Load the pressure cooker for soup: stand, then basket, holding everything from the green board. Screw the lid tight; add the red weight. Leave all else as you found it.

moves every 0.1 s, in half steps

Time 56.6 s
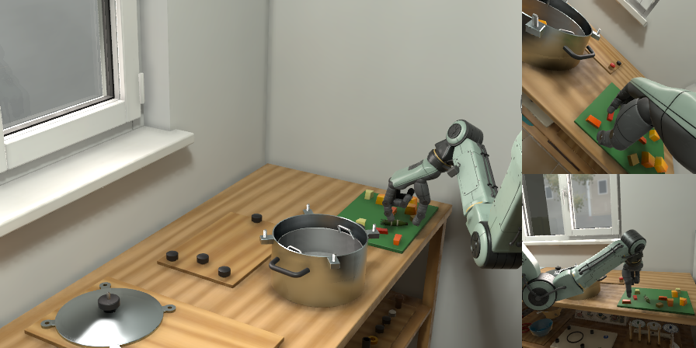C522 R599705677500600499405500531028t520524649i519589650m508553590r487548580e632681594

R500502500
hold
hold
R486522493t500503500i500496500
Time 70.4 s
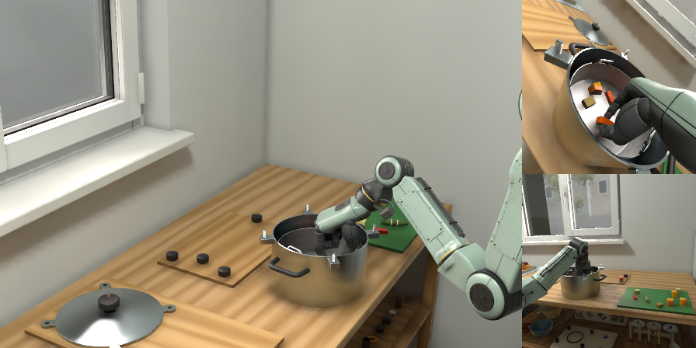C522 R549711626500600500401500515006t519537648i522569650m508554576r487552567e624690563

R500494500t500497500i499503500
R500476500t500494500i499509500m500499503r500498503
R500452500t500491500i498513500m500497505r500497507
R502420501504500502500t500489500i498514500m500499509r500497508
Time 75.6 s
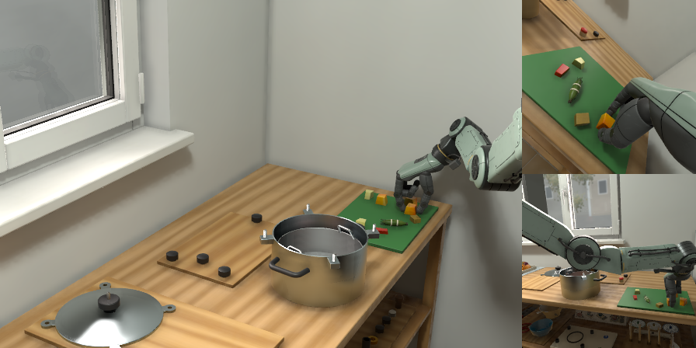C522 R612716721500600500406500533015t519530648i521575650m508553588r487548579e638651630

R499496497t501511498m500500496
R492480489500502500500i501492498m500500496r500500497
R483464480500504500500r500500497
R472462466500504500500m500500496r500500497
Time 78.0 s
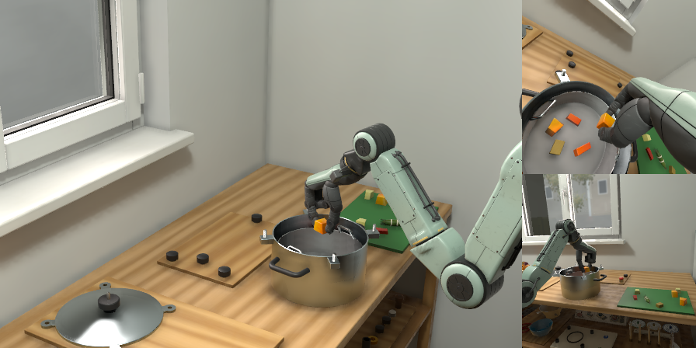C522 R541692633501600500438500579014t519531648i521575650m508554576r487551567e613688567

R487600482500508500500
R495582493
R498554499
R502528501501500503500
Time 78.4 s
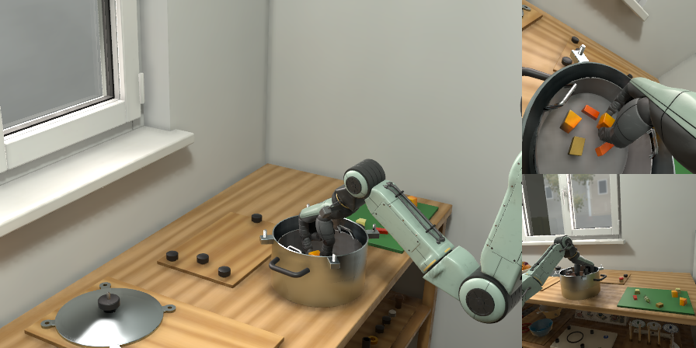C522 R539709630501600500441501581014t519531648i521575650m508554576r487551567e619690560

R502510501
hold
hold
Rt501507499i501494498r500501500
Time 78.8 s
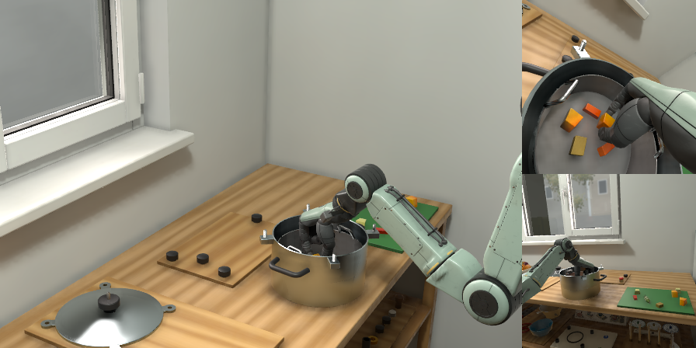C522 R539710630500600500441500581014t519531648i521575650m508554576r487551567e620690559

R500502500t500502500i500498500r500501500
Rt500499500i500501500r500499500
Rr500499500
Rt500499500i500501500
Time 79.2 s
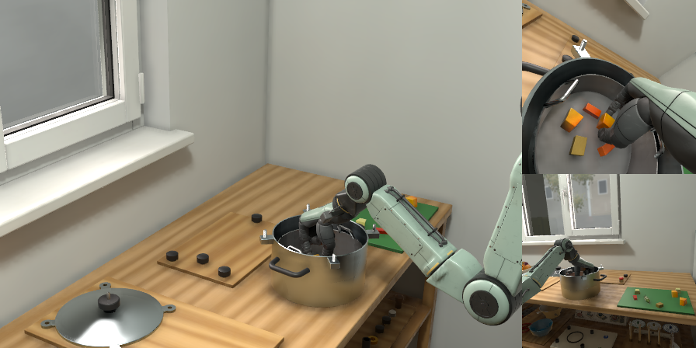C522 R539711630500600500441500581017t519529649i521577650m508554576r487551567e621690559

R500494500t500499500
R500474500t500497500i499503500
R501450503500502500500t500493500i499509500m500500502r500499504
R503418508500506500500t500491500i499512499m500498508r500499506
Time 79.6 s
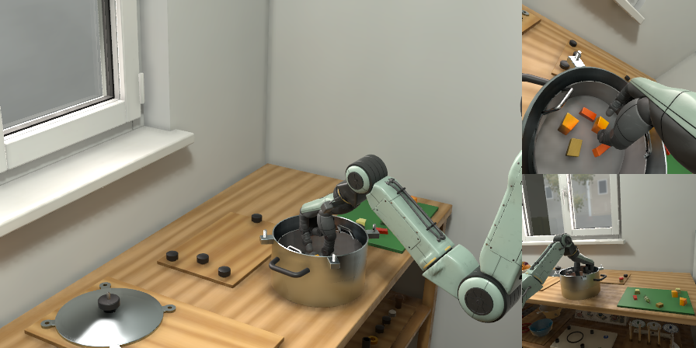C522 R539703631500600500442500582024t519525649i520583650m508554577r487550570e619690561

R508396515500512500500t500489500i499513499m500499505r500498509
R519396534498516499500m500499508r500499507
R530410556498520499500t500497500i500505500m500500507r500499505
R542434580499522497500t500501500r500500503
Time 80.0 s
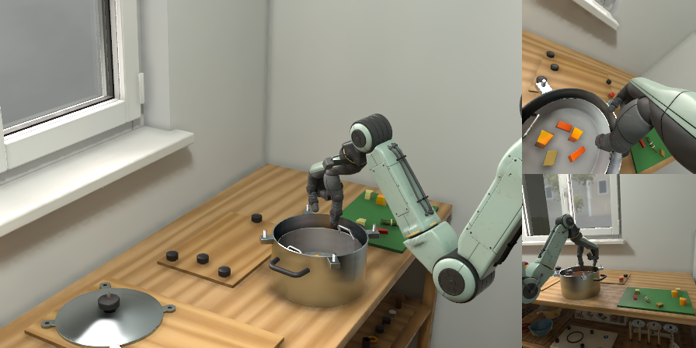C522 R544682640499600500453500588037t519517649i519593650m508552587r487548578e608686572

R554458597501526498500m500500503
R560484607500528500500
R562504612500530500500
R562520612501532498500
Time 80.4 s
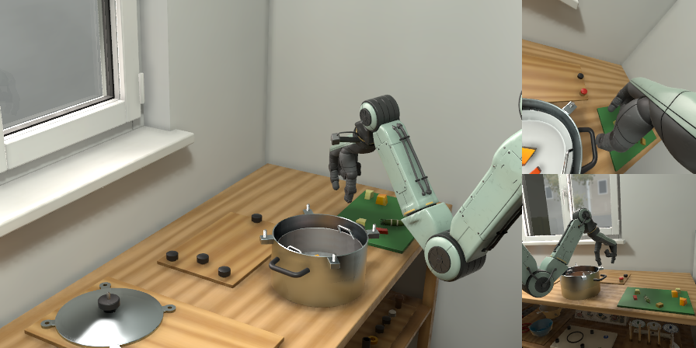C522 R557679664499600499473501596036t519518649i519594650m508552589r487548579e606681584

R563530610501534498500
R561534609503534499500
R559538609503534499500
R560542607503534499500
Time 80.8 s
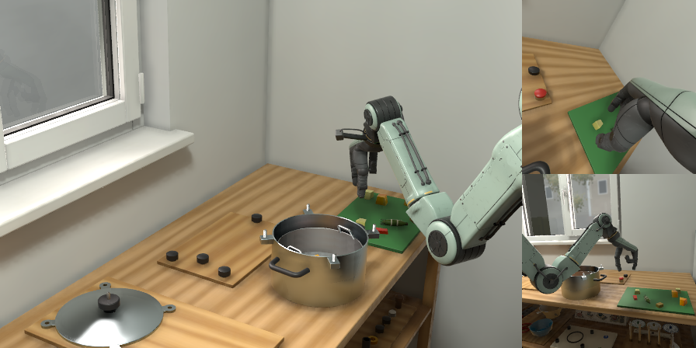C522 R571687688500600498499502600036t519518649i519594650m508552589r487548579e609678594

R560542607503534499500
R559542609503532499500
R559540609504528500500
R558540603504526500500
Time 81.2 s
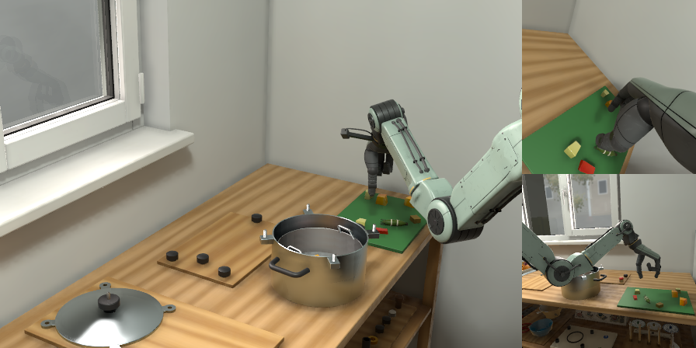C522 R584696711500600499522502598036t519518649i519594650m508552589r487548579e611671605

R556538598503524499500
R550536592503520499500
R545532583504516500500
R535524563504510500500
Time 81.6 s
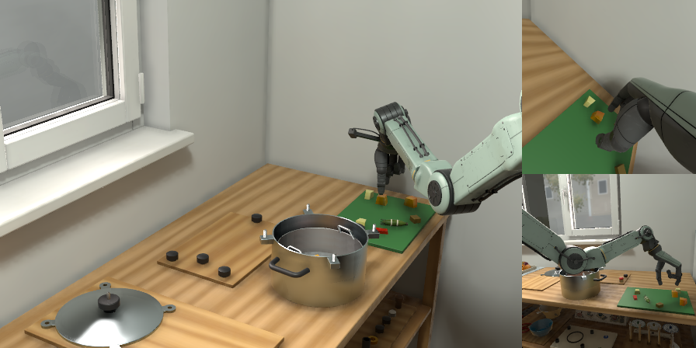C522 R595703731500600499536501593036t519518649i519594650m508552589r487548579e612661619

R521516538503506499500
R507508517
hold
hold
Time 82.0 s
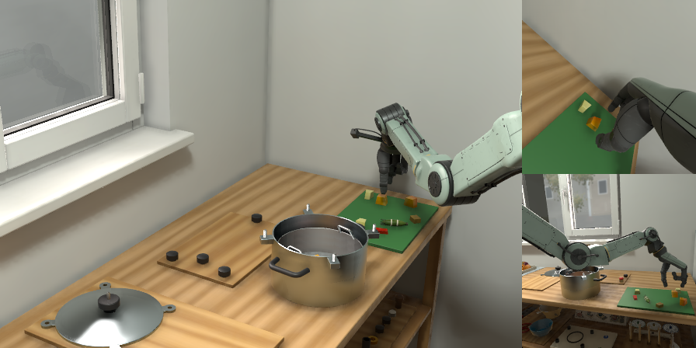C522 R597705734500600499537501593036t519518649i520594650m508552589r487548579e613657622

hold
R495524511500502500500t500501500i500499500
R490546520500506500500t500504500i500496500
R490552515500508500500t500505500i500495500
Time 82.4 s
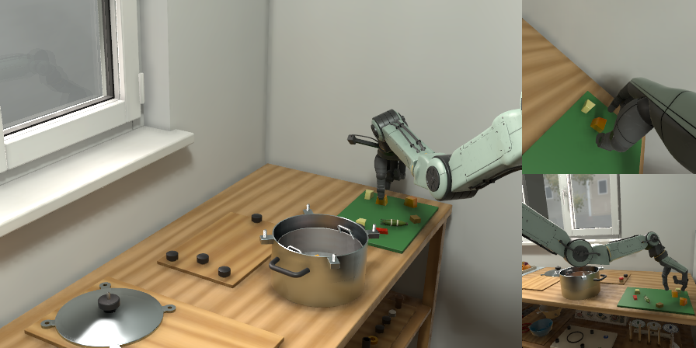C522 R596711737500600499540501592033t519520649i520592650m508552589r487548579e612655624

R494544508502506501500
R499528502t500504500i500496500
R500512500t500504500i500496500
Ri500496500
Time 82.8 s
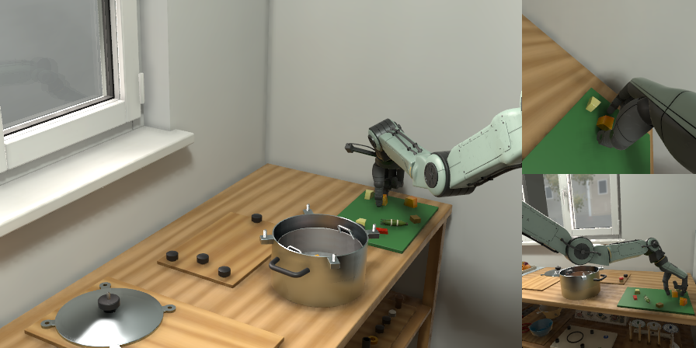C522 R595717737500600500542500591025t519525649i520587650m508552589r487548579e611653626

Rt500504500i500496500
Rt500504500i500496500
Rt500504500i500496500
Rt500504500i500496500
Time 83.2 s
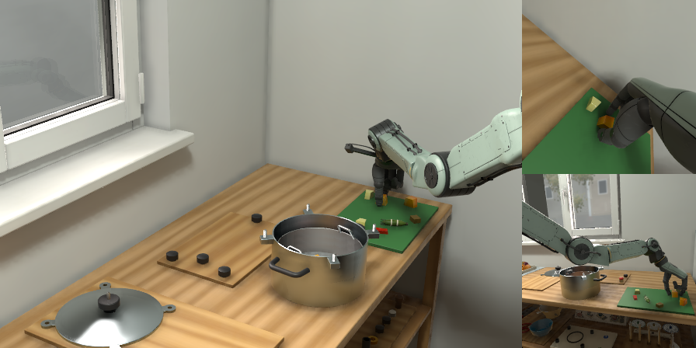C522 R595717737500600500541500591019t519529649i520583650m508552589r487548579e611653625

Rt500504500i500496500
Rt500505500i500496500
Rt500505500i501495500
Rt500505500i501495500
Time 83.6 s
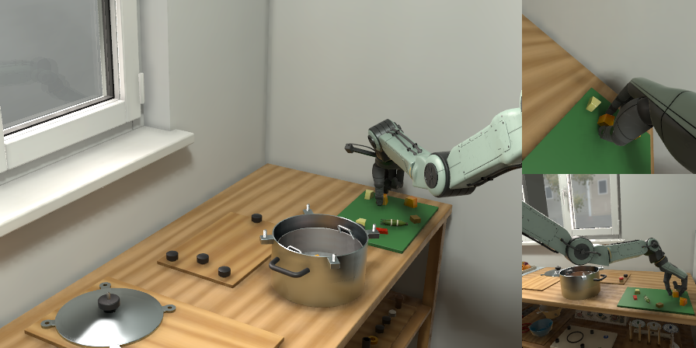C522 R595717737500600500541500591011t520535649i521578650m508552589r487548579e611653625

Rt500504500i501495500
Rt500500499i499500500
Rt500504499i500496499
Rt501508498i501493498m500500497r500500497
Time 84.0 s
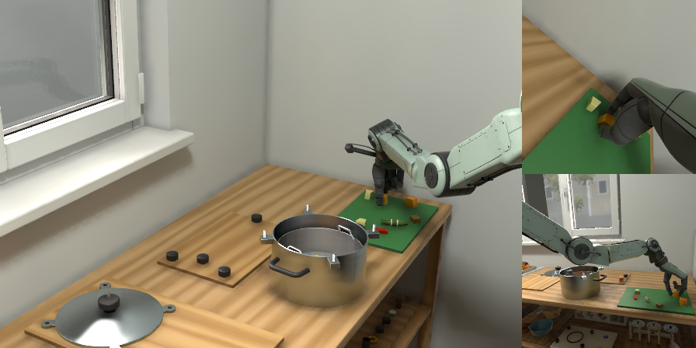C522 R595717737500600500541500591009t520536648i521576650m508552589r487548579e611653625

Rt501510497i502490497m500500496r500500496
R500496500
R499478497t500509498i501490498m500500496r500500497
R496458491501498498500m500500496r500500497
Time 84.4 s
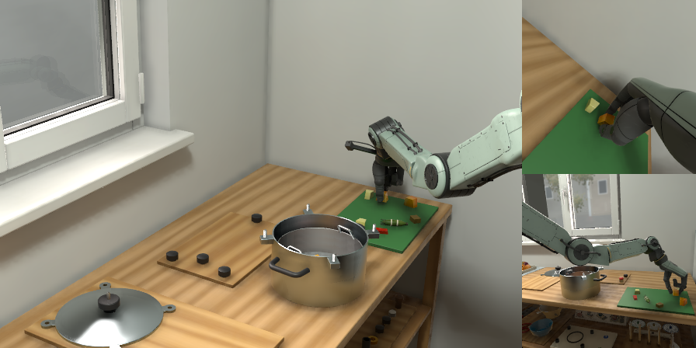C522 R595713737500600500541500591007t520537648i521575650m508552584r487548575e611653625

R489446474501496498500m500500496r500500497
R484442456501494498500i501491497m500500496r500501497
R480440447501494498500m500500496r500501497
R473448435501492498500
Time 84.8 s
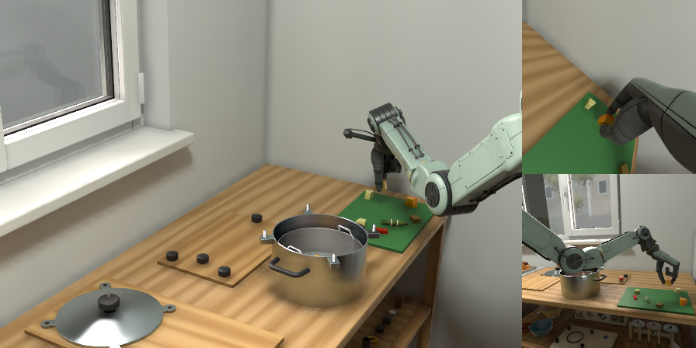C522 R591700727501600502537498593007t519537648i521575650m508553579r487549571e611661618

R469456424502492496500m500501497r500501497
R466460411500490496500
R459462400500488496500
R454466392502486496500t501510498m500501499r500502499
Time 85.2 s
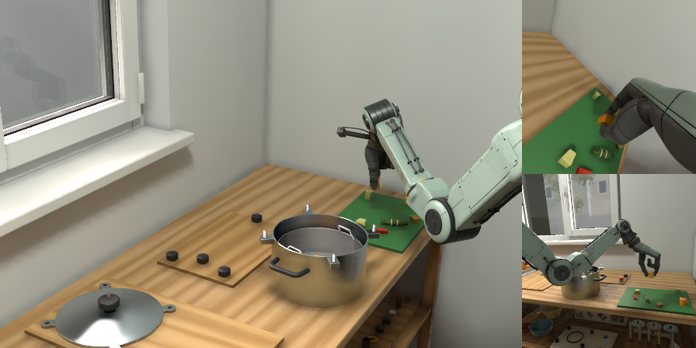C522 R583691707503600505529494595008t519537648i521575650m508554576r487550568e609671605

R455470385502484496500
R453474384502484496500
R453476384503484495500
R454478383503484495500
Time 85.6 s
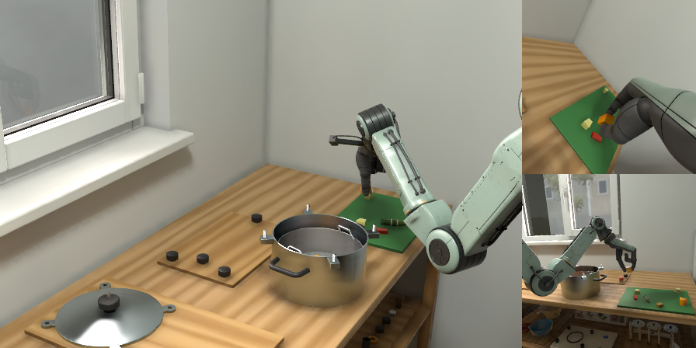C522 R573685682505599510517490598008t519538649i521575650m508554576r487552568e608680589

R452480382502484496500
R452482382504484497500
R452486382504484497500
R452492382502484496500
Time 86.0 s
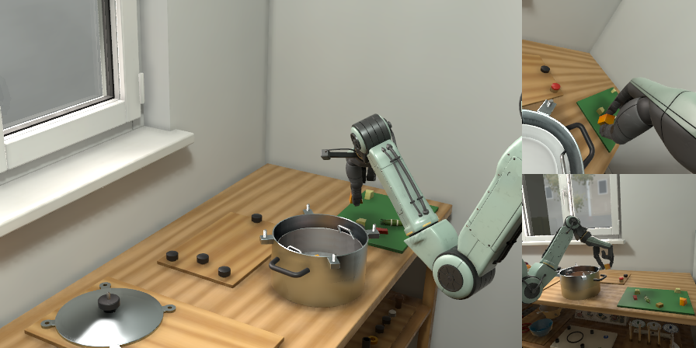C522 R563681656506599515505485599008t519538649i521575650m508554576r487552568e609685574

R452498382502484496500
R452510382504486497500
R453524384503488499500
R458542398501488498500
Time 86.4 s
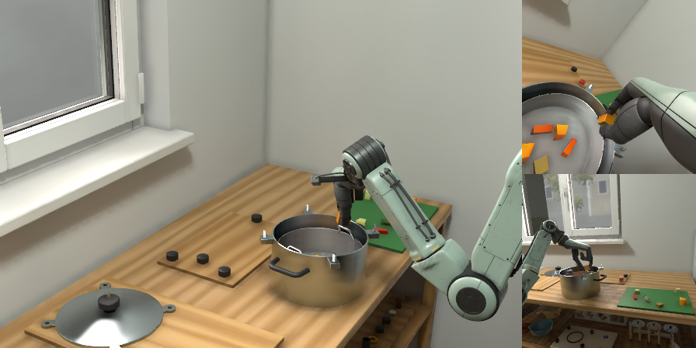C522 R553684631506598519495481598008t519538649i521575650m508554576r487552568e613689561

R467564418501490498500
R477580444500492500500
R487588469500494500500
R494578486
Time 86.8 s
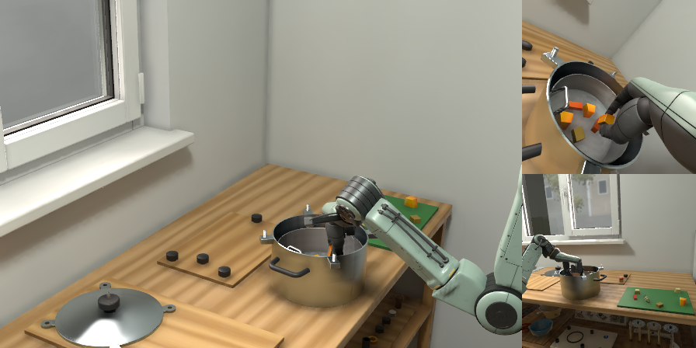C522 R549702620506598520489480597008t519538649i521575650m508554576r487552568e623691553

R498552495
R500526500
R500508500
R500502500500498500500
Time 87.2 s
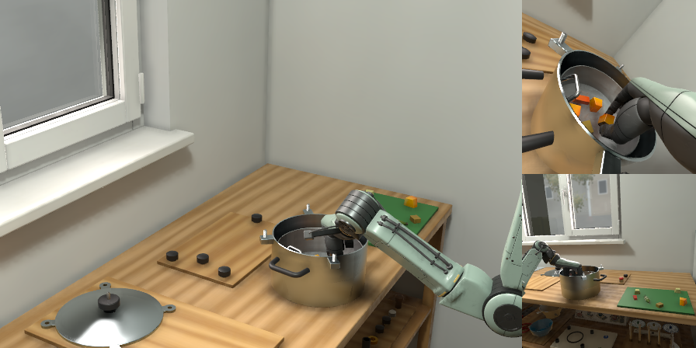C522 R548707620506598520489481597008t519538649i521575650m508554576r487552568e626691551

hold
hold
Rt501505499i501495499
R500502500t501500500i500499500
Rt500499500i500501500
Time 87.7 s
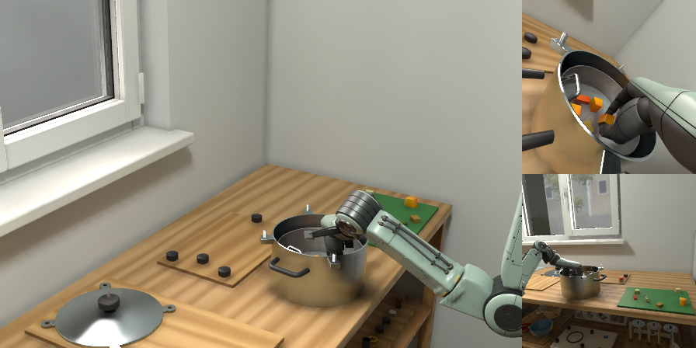C522 R548707620506598520489480597009t520537649i521576650m508554576r487552568e627691551

hold
Rt500499500i500501500
R500494500i500501500
R500470500t500495500i499505500m500500501r500500501
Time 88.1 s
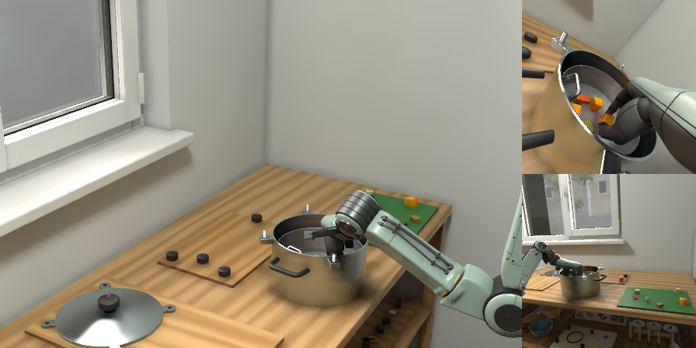C522 R548707620506598520489481597012t520535649i521577650m508554576r487552568e627691551

R501442503500502500500t500492500i499508500m500501504r500498505
R504418511497508501500t500490500i499511500m500498508r500499506
R508406524495514502500t500489500i499511500m500498509r500499506
R515414546495516502500m500499507r500499506
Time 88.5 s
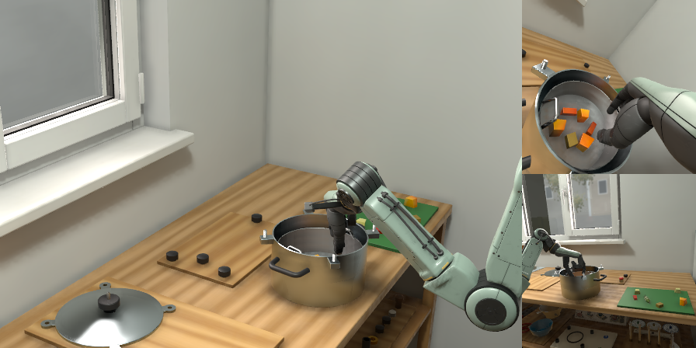C522 R549690622505598518494482598027t519525649i520589650m508553583r487551574e617690556

R523434565496518500500m500500506r500498505
R532460588493524501500r500498504
R538484607492528503500
R543504618494532504500
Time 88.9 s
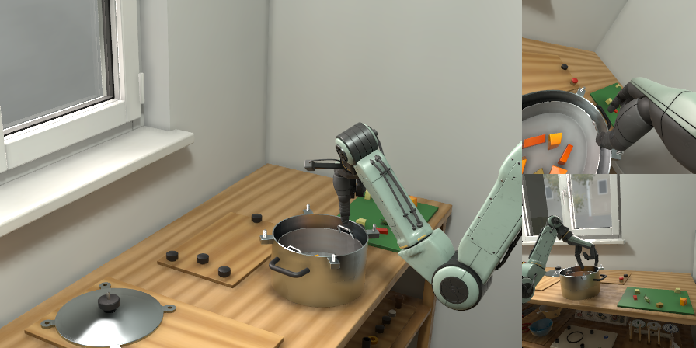C522 R556681641506599512511488599033t519520649i519592650m508553589r487548579e605686568

R546520622494534504500r500500501
R546530622495534506500
R546536622495534506500
R545544619495532506500
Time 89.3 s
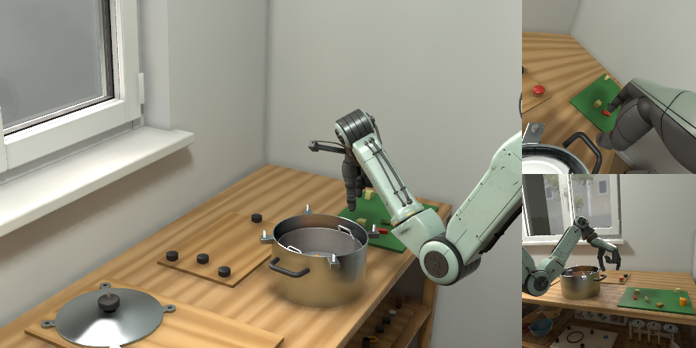C522 R566686667505600504537495593033t519520649i519592650m508553589r487548580e603681583

R541552613497530505500
R539560600499526506500
R532564583500520504500
R520558553501514503500
